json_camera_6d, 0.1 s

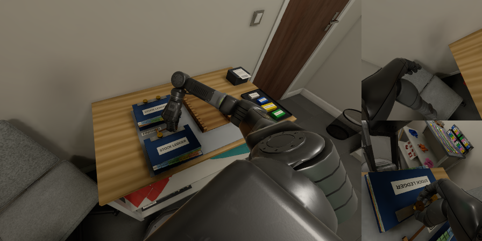R -29 31 710, 1 66 75, -44 68 -59, 19, tips 14 30 124, 23 64 125, 7 63 125, -10 43 56, -22 42 51. L -465 -39 320, 0 64 77, 62 61 -50, 96, tips 15 12 123, 21 -106 124, 4 -106 125, -13 -107 122, -28 -104 102. Base. Head -38 50. Camera 663, 0 -64 -77
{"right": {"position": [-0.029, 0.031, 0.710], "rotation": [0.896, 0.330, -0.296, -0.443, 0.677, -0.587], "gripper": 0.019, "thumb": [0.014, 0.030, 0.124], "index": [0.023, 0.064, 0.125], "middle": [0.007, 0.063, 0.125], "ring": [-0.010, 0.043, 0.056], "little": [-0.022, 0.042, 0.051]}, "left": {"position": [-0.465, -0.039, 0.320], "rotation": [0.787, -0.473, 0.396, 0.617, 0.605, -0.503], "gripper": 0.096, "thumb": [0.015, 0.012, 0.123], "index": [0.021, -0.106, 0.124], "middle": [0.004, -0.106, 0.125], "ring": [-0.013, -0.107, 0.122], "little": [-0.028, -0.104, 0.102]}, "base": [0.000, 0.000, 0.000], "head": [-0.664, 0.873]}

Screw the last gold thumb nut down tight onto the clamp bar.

{"right": {"position": [-0.029, 0.033, 0.713], "rotation": [0.896, 0.329, -0.296, -0.443, 0.677, -0.587], "gripper": 0.004, "thumb": [0.016, 0.051, 0.117], "index": [0.022, 0.053, 0.122], "middle": [0.006, 0.054, 0.121], "ring": [-0.010, 0.042, 0.056], "little": [-0.022, 0.042, 0.051]}, "left": {"position": [-0.465, -0.039, 0.320], "rotation": [0.787, -0.473, 0.396, 0.617, 0.605, -0.503], "gripper": 0.096, "thumb": [0.015, 0.012, 0.123], "index": [0.021, -0.106, 0.124], "middle": [0.004, -0.106, 0.125], "ring": [-0.013, -0.107, 0.122], "little": [-0.028, -0.104, 0.102]}, "base": [0.000, 0.000, 0.000], "head": [-0.664, 0.873]}
